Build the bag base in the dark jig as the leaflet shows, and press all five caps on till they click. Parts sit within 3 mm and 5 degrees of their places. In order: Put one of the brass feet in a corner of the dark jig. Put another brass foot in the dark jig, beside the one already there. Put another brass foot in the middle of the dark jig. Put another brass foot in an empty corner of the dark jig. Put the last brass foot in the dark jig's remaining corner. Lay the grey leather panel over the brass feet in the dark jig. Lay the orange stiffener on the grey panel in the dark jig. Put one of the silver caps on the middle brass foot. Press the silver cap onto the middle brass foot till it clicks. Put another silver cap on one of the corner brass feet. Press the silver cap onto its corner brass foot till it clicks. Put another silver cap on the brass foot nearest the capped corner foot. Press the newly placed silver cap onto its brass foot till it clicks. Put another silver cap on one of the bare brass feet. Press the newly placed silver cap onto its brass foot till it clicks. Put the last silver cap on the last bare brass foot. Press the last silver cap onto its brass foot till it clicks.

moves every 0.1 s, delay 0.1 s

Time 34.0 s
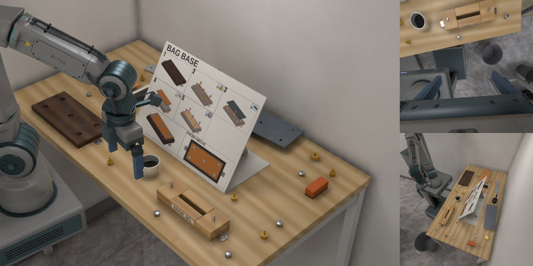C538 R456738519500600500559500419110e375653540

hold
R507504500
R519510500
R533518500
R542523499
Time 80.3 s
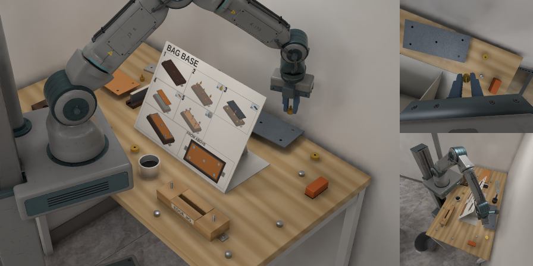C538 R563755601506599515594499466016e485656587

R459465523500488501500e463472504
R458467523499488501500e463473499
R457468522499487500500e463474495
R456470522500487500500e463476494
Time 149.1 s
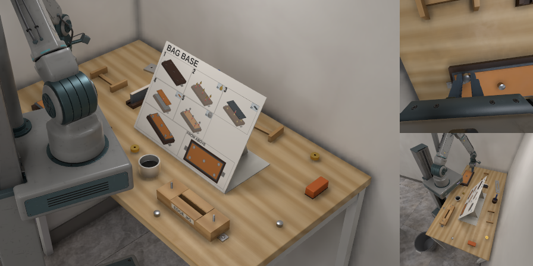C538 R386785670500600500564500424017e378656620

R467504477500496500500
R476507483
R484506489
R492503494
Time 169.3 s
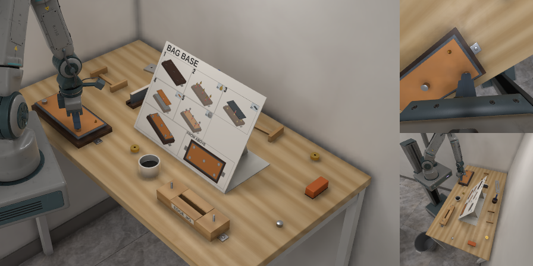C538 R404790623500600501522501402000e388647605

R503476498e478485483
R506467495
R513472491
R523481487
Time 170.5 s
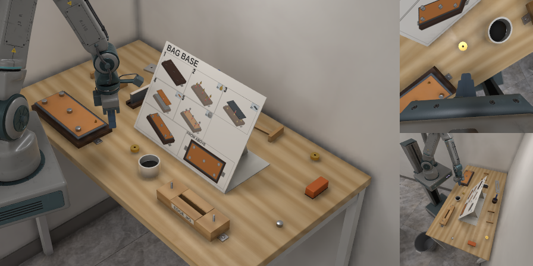C538 R437775602499600500520500402000e400638588

R548503470499501499500e530509497
R547502470499502499535e531509495
R547502470e532510492
R547503470500501500500e533512492
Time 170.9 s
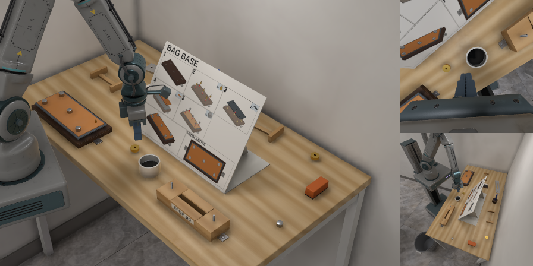C538 R457776589500600500518500402015e413641585

R548504470500501500500e532514492
R548503470500502500500
R547503470
R547503470
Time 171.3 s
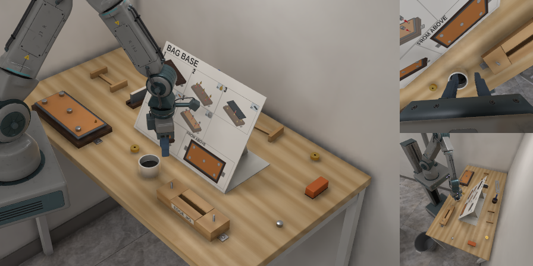C538 R477777577499600500516500401035e427647582

R547504470500501499500
R548504470500502499500
R548504471
R548503471500501500500
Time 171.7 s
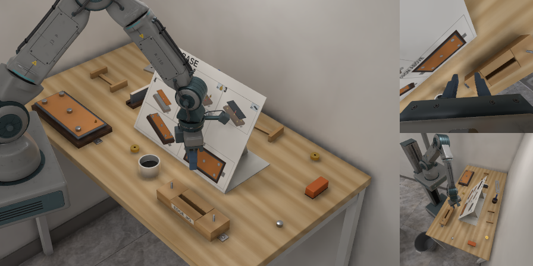C538 R497779565500600500514500401035e440654576

R547504471500501500500
R547504470e528528487
R547505471500501499500
R548505471500502499500
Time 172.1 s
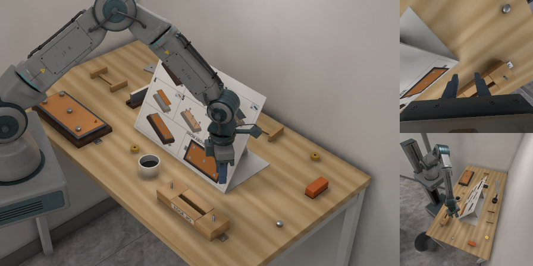C538 R517780552499600500513500401035e452665570

R548507471
R547509471500501500500
R546512473500501500500
R544514474
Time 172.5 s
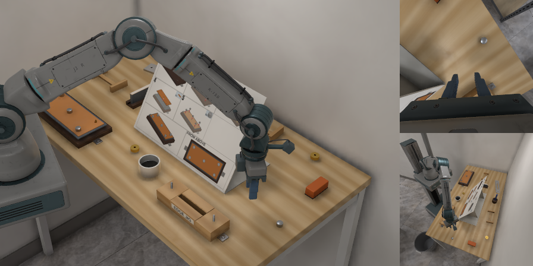C538 R537783540499600500511500401035e464680561

R536518478500501499500
R527521484
R516524492
R508526497
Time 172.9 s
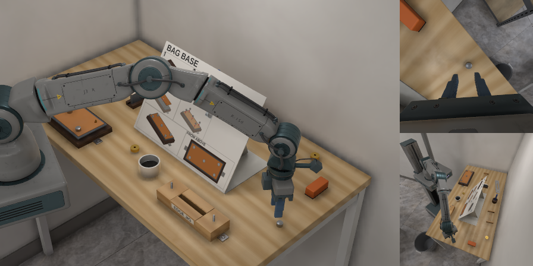C538 R552790531499600500510500400035e472700550

R502525499
R501520500
R500512500
hold
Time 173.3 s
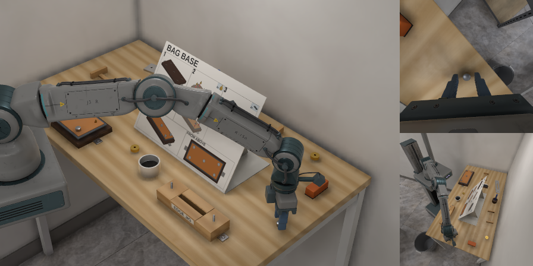C538 R554800530499600500510500400035e474710547

hold
hold
R500500500500500500465
hold
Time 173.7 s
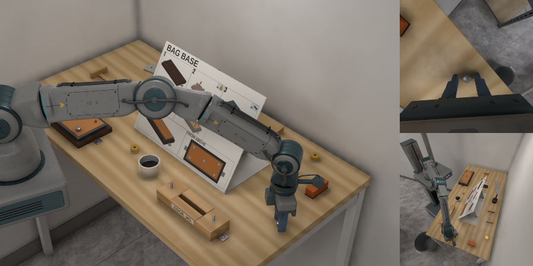C538 R554801530500600500510500400035e474710547

hold
hold
R500498500
R498488501
R494478504
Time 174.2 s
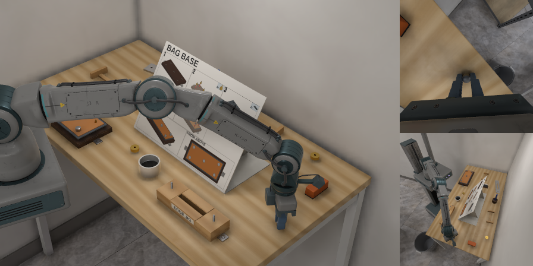C538 R553800530500600500509500400017e474710547

R487475509
R479479514
R470483521500499500500e485457530
R462485526e481455532
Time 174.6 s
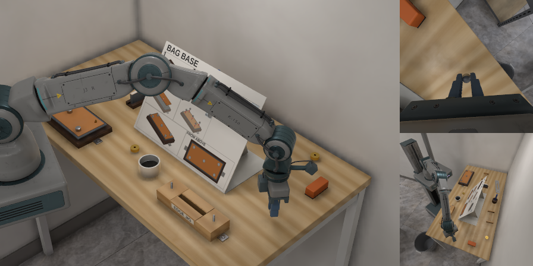C538 R547791534500600500510500400017e471697552

R456487529499499501500
R455490530499499501500
R454493531500498501500
R454495532
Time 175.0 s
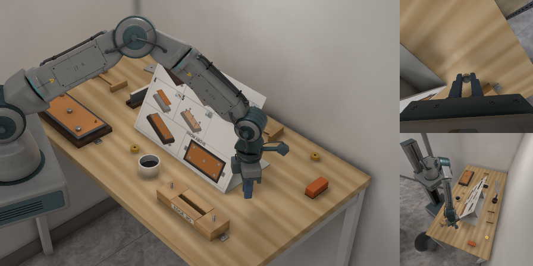C538 R529787546500600500512499401017e462679565

R455496533
R456496533500499500500
R456497534500498500500
R456498534e473480521
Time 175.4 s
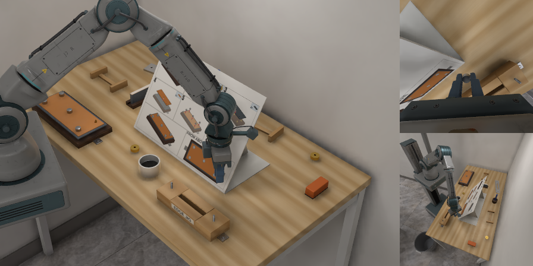C538 R511785560501600500514500401017e451666573

R457498535500499501500e474483522
R458499536500499501500
R458499536500499500500
R458500536500498500500
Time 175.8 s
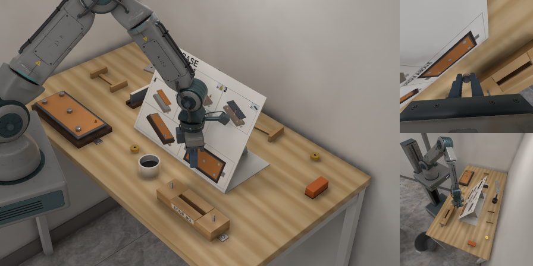C538 R493784575500600500515500401017e440658582

R458500537
R459501537500499501500
R459501537500499500500
R458501536500498500500
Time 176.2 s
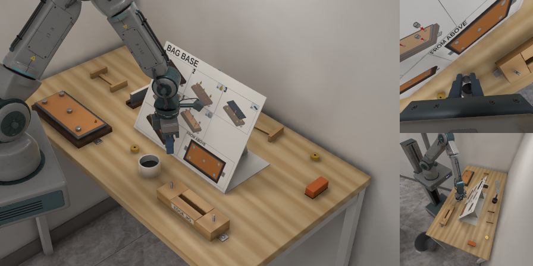C538 R475785590500600500517500401017e429653589

R457501536
R458501535e470496518
R457502535500499501500e469497518
R457502534501498500500e469498516
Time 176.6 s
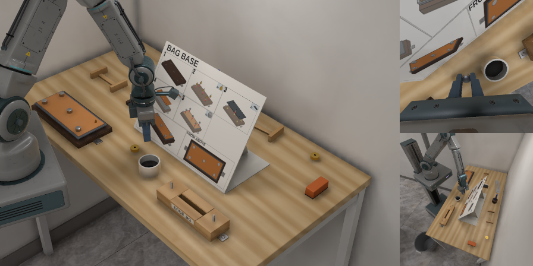C538 R457785605500600499519499402017e417650596

R456502534501498500500e468498515
R456502533e468499514
R456502534500499500500
R457502533500499500500
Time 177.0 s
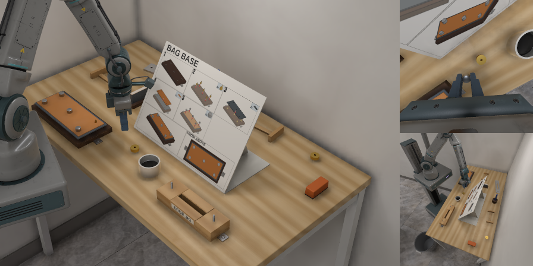C538 R439786619500600500521500402017e404649603

R459502531
R464502528500499501500
R472502522
R481501516
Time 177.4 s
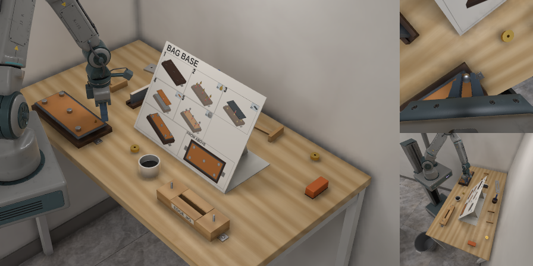C538 R423787631500600499522499403017e390651608

R490501507501500500500
R497500502
hold
hold
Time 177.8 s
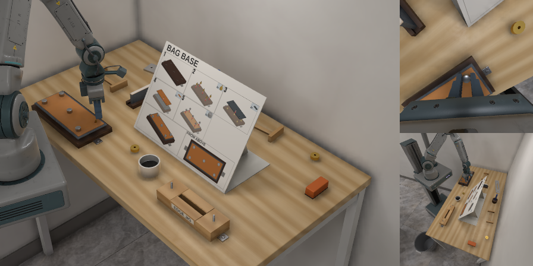C538 R419787634500600500522500403017e386651609

R496504499
R492507498
R492509498
R496508499
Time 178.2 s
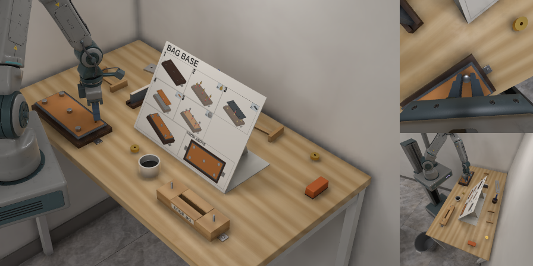C538 R417789634500600500522500403017e386652610

R499508500
R500506500
R500504500
hold
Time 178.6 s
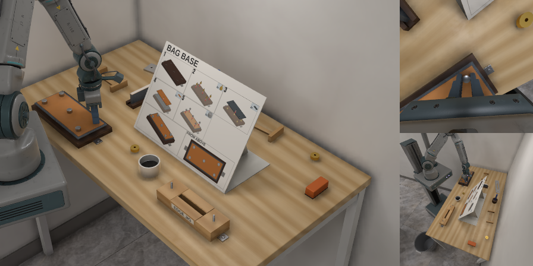C538 R416792634500600500522500403017e388653611

hold
hold
R500499500499500500510
hold
hold
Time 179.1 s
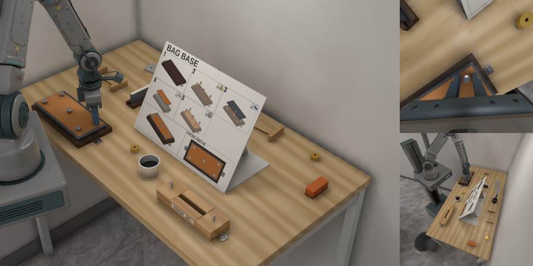C538 R416792634500600499522499403027e387654612

hold
R501496499
R500489500
R500487500
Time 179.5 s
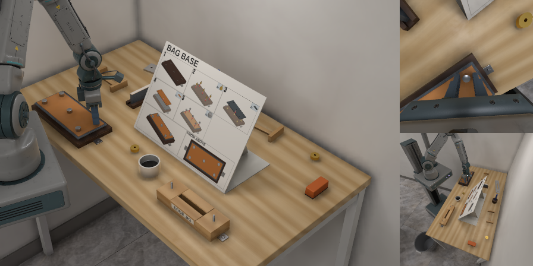C538 R416791634500600499523499403027e387654611

R500492500
hold
hold
R500500500500500500473
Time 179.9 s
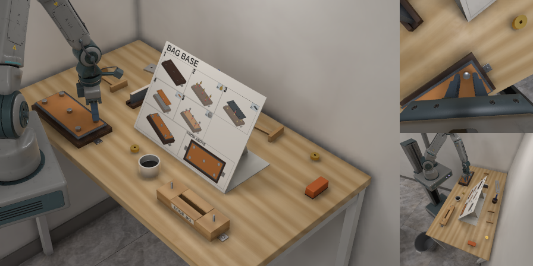C538 R416788634500600499522499403027e385651610

hold
hold
hold
R500501499
R500506499
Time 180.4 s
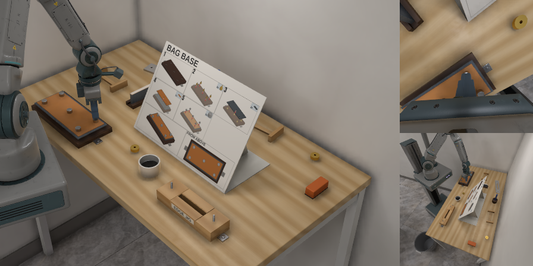C538 R416788634500600499522499403000e385651610

R500511500
R500514500
R499516500
R499517500500500500500
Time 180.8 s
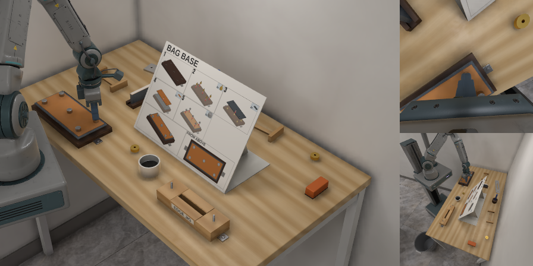C538 R416790634500600500522500403000e386653611

hold
R500516500
hold
R500514500
R500502500
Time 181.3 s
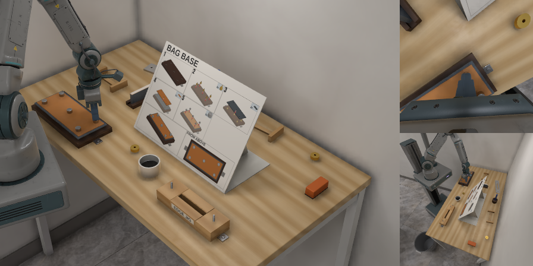C538 R416790634500600500522500403000e387653611

R500487500499500500540
R500467501500500500540
R499450500501500500540
R499447499500500500540
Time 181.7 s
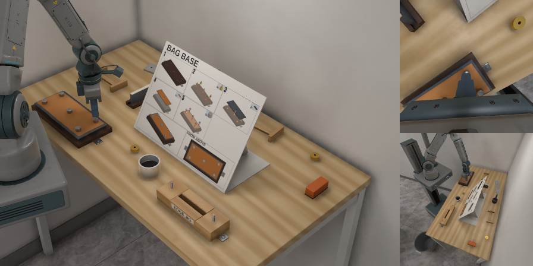C538 R417784634500600499522500403000e383649607

R500452500500500500540e480477470
R500463501500500500540e486484476
R500475500500500500540
R501488500
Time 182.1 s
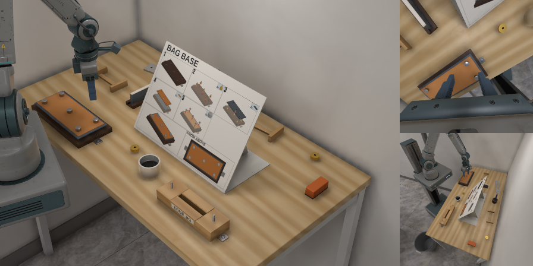C538 R416765634500600500523500403052e376639594

hold
hold
hold
hold
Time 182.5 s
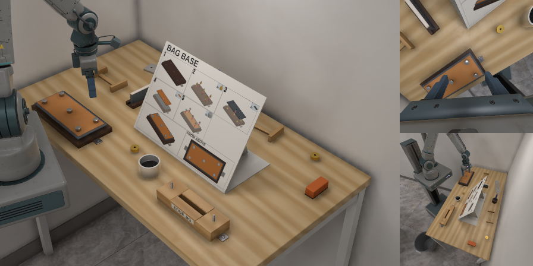C538 R416762634500600500523500403080e375638592

hold
hold
hold
hold
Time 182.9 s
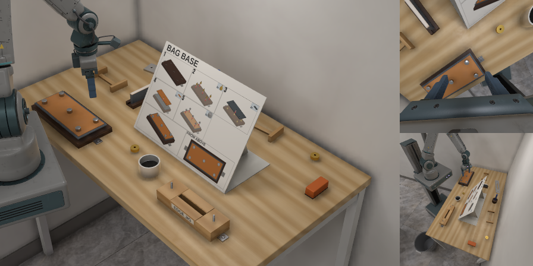C538 R416762634500600500523500403080e375638592

hold
hold
hold
hold
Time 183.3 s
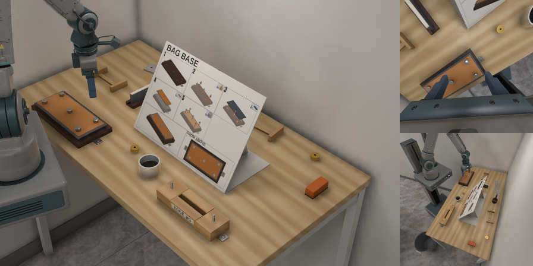C538 R416762634500600500523500403080e375638592

done
